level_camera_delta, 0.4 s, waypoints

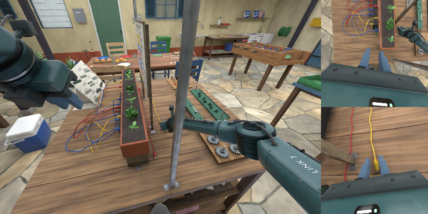R 29 544 573, -25 70 67, 93 -1 36, 25. L -218 170 254, 0 86 50, 100 0 0, 25. Base. Head 0 35. Camera 580, 0 58 82, 100 0 0

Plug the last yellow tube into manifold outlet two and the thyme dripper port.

R502526500499501501500 L500500500 B500500500
